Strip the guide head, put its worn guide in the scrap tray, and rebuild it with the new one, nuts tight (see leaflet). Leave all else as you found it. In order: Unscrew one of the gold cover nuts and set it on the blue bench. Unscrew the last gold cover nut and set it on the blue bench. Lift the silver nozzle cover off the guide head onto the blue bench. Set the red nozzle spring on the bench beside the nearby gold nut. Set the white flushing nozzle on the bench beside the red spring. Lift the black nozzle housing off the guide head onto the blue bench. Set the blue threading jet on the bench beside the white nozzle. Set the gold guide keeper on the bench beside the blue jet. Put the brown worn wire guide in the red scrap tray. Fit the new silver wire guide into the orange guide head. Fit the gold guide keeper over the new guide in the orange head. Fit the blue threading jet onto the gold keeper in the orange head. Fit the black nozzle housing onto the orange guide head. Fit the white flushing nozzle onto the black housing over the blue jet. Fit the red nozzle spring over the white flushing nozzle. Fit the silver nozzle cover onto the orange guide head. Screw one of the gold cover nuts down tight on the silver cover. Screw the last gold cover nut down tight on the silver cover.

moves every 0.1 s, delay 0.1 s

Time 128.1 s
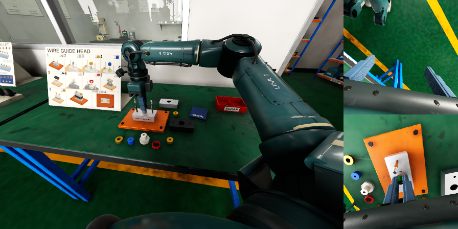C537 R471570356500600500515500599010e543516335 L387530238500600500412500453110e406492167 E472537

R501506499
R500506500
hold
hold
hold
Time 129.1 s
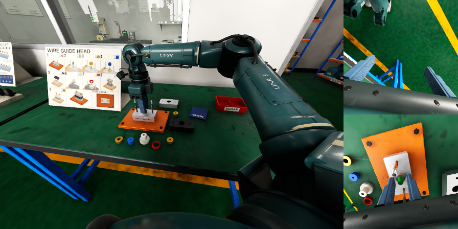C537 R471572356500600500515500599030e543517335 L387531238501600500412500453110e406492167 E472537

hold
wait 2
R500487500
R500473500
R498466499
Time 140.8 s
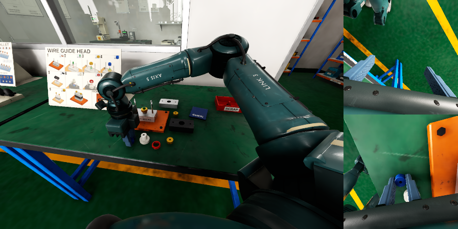C537 R462586323500600500515500599023e535516334 L387530238500600500412500453110e406492167 E472537

R501485502
R501469507
R503460517
R507462528
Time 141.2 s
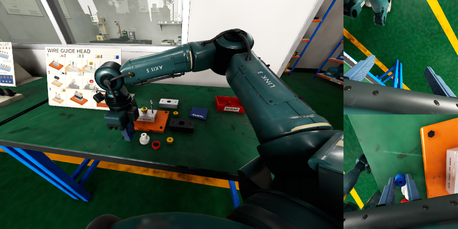C537 R463577325500600500515500599023e536514334 L387530238500600500412500453110e406492167 E472537

R510469539
R512479546
R512488548
R511495544
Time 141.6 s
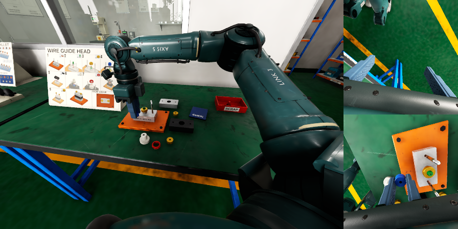C537 R467566342500600499515501599023e541512333 L387530238500600500412500453110e406492167 E472537

R509499533
R506501521
R503504512
R501506507
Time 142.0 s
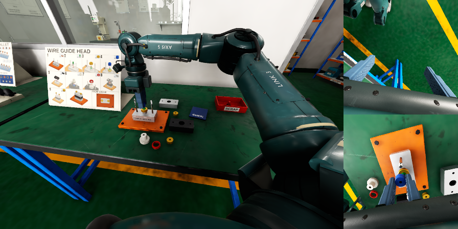C537 R470565354500600499515501599023e543514334 L387530238500600500412500453110e406492167 E472537

R500505503
R500502501
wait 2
R500500500
hold
R501502500
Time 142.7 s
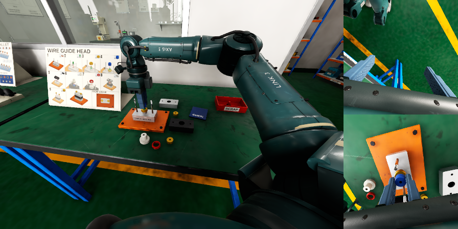C537 R471567356500600500515500599023e543515335 L387530238500600500412500453110e406492167 E472537

R500504500
R500506500
R500506500
R500506500
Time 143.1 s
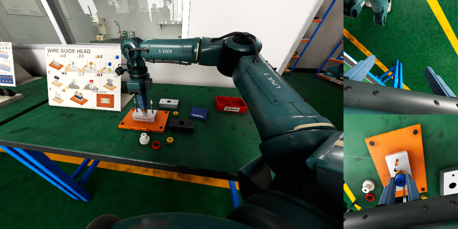C537 R471569356500600500515500599023e543516335 L387530238500600500412500453110e406492167 E472537

R500505500e501498499
hold
hold
R500500500500500500500
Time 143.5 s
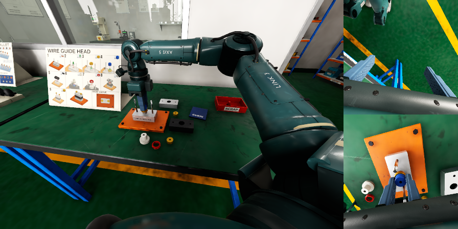C537 R471569356500600500515500599023e543515335 L387531238500600500412500453110e406492167 E472537

hold
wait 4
R500500500500500500519
hold
hold
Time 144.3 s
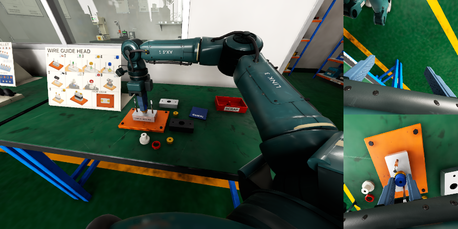C537 R471569356500600500515500599030e543515335 L387530238500600500412500453110e406492167 E472537

hold
hold
hold
R509497497
R519494494
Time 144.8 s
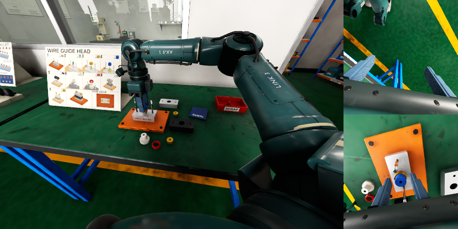C537 R471569356500600500515500599042e543515335 L387530238500600500412500453110e406492167 E472537

R534493490
R545496486500500500530
R553499483499500500500
R555501482
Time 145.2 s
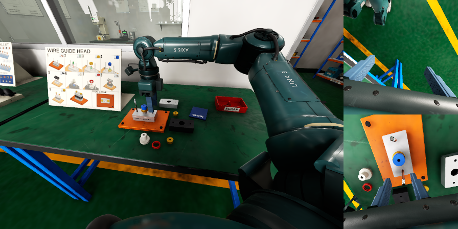C537 R481567353500600501515499599042e557514334 L387531238501600500412500453110e406492167 E472537

R553506482
R548513483
R535519488
R521521493
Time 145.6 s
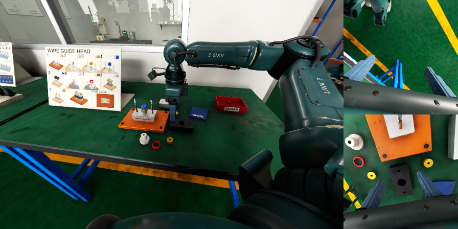C537 R505570345499600501515499599072e579518330 L387530238501600500412500453110e406492167 E472537

R509515497
R503506499
Re500497499
hold
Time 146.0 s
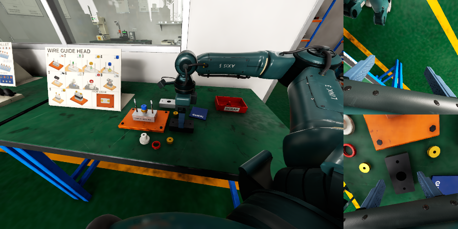C537 R511576343500600500515500599072e585522328 L387530238501600500412500453110e406492167 E472537

hold
R500512501
R501522501
R501523500
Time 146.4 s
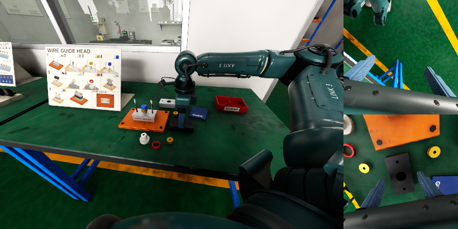C537 R511577343500600500515500599072e584521328 L387530238500600500412500453110e406492167 E472537

R500516500
R500508499
R500503500
hold
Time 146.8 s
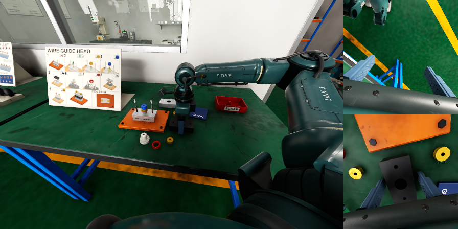C537 R511584343500600500515500599072e585524329 L387530238500600500412500453110e406492167 E472537

R500500500500500500460
R500500500500500500460
R500500500500500500460
R500500500500500500460
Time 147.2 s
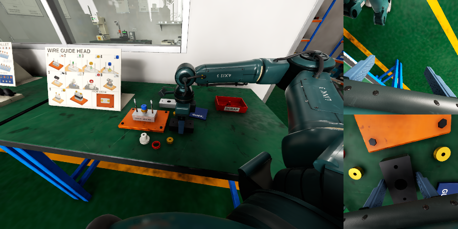C537 R511584343500600500515500599059e585524329 L387530238500600500412500453110e406492167 E472537

R500500500500500500460
R500500500500500500490
R500500500500500500490
R500500500500500500490
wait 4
R499484500
R498468501
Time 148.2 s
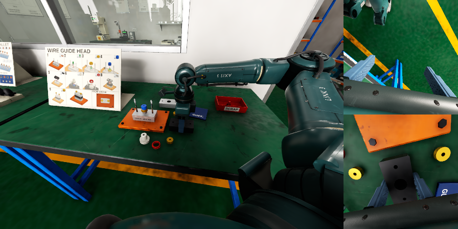C537 R511584343500600500515500599052e585524329 L387530238500600500412500453110e406492167 E472537

R494456502e494481497
R491452503e489478498
R484452505e482478501
R477456508e473479504
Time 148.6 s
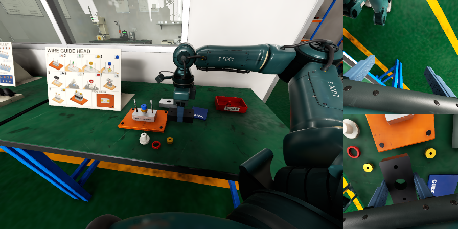C537 R509568344500600500515500599052e582518328 L387530238500600500412500453110e406492167 E472537

R468465511e464480506
R461475512e459483506
R455486514e454488507
R453495515e452493506
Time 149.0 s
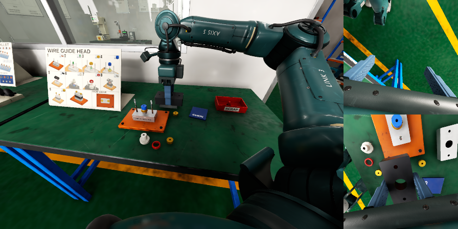C537 R496553348500600499515500599052e568510330 L387530238500600500412500453110e406492167 E472537

R453501515
R456503514
R466505511
R478507508
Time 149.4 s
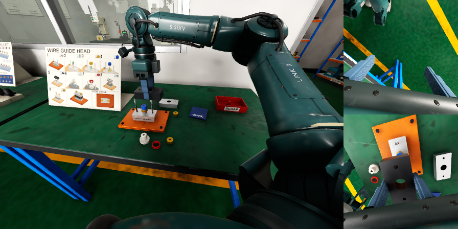C537 R477552353500600499515501599052e548508332 L387530238500600500412500453110e406492167 E472537

R489509505502500501500
R496509502
R500506500500500500500
hold
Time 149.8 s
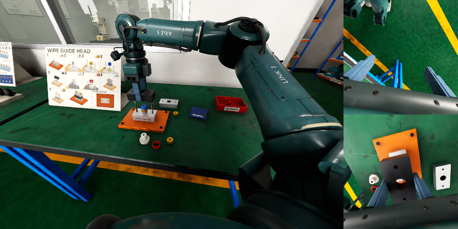C537 R471556356500600500515500599052e542510332 L387530238500600500412500453110e406492167 E472537

hold
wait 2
R500500500
R500502500
R501504500
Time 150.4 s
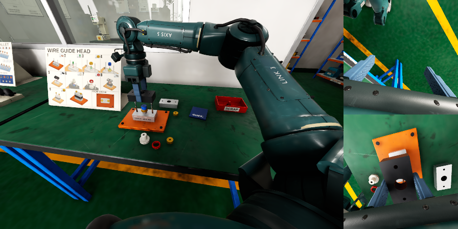C537 R471557356500600500515500599052e542510333 L387530238500600500412500453110e406492167 E472537

R501505500
R500505500
R500506500
R500506500
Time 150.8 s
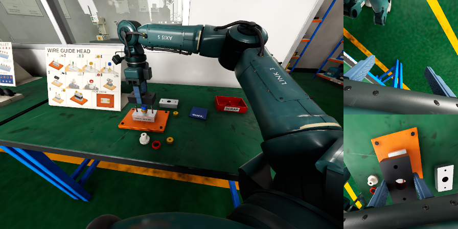C537 R471559356500600500515500599052e542511333 L387530238500600500412500453110e406492167 E472537

R500505500
R500505500
R500505500
R500505500
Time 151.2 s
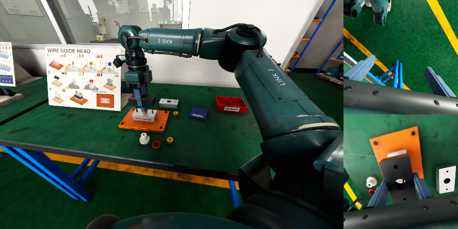C537 R471562356500600500515500599052e542512334 L387530238500600500412500453110e406492167 E472537

R500505500
R500505499
R500506499
R500506500
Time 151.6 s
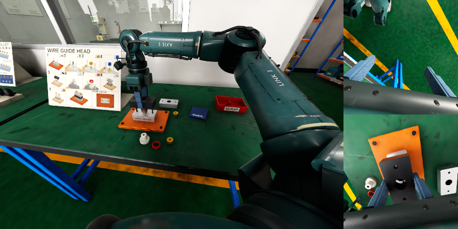C537 R471564356500600500515500599052e543513334 L387530238500600500412500453110e406492167 E472537

R500506500
R500505500
R500505500
R501505500
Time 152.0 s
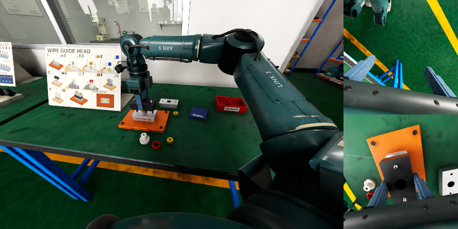C537 R471567356500600500515500599052e543514334 L387530238500600500412500453110e406492167 E472537

R501505500
R501505500
R500506500
R500506500
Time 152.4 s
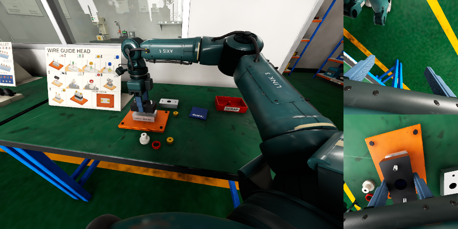C537 R471569356500600500515500599052e543515335 L387530238501600500412500453110e406492167 E472537

R500506500
R501505500
R501505500
R501505500
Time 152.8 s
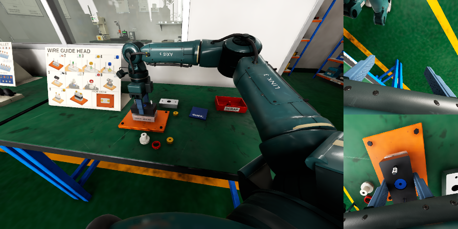C537 R471571356500600500515500599052e543516335 L387530238501600500412500453110e406492167 E472537

R501506500
R501506500
R501505499
hold
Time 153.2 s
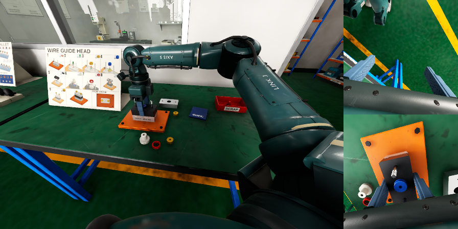C537 R471574356500600500515500599052e544517336 L387530238501600500412500453110e406492167 E472537

hold
R501502500500500500520
R501501500
R500499500
hold
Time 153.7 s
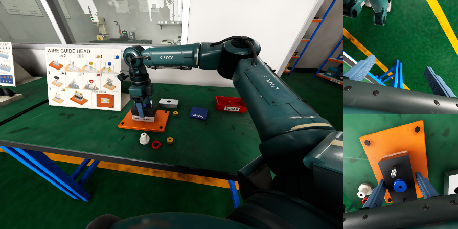C537 R471574356500600500515500599068e543517336 L387530238500600500412500453110e406492167 E472537

hold
hold
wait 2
R500485497e500491497
R501470492e501483494
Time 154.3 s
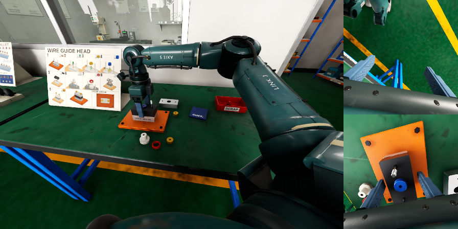C537 R471573356500600500515500599072e543517336 L387530238500600500412500453110e406492167 E472537

R502465481
R503471470500500500467
R505481458
R506491450
